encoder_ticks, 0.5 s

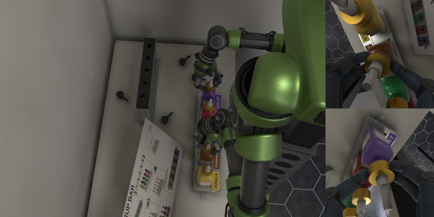R joints -9 -36 125 33 -71 144, 219 -121 192, -28 12 -95, -69 -71 11, 31, tips 0 -24 145, 12 24 146, -12 24 147. L joints -70 -42 128 -30 -76 -126, 164 136 188, -11 20 -97, 95 -27 -16, 30, tips 0 23 144, 12 -25 146, -12 -24 146. Torso joints 837. Base. Camera 176 617 1548, 13 -39 -91, -96 -29 -1
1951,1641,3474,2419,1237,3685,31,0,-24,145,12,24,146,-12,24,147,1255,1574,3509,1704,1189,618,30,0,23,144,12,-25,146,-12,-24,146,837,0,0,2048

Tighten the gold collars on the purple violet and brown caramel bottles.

1934,1594,3495,2342,1372,3879,16,0,-20,144,12,19,145,-12,19,145,1276,1513,3527,1837,1415,217,15,0,13,141,12,-16,143,-12,-15,143,837,0,0,2048
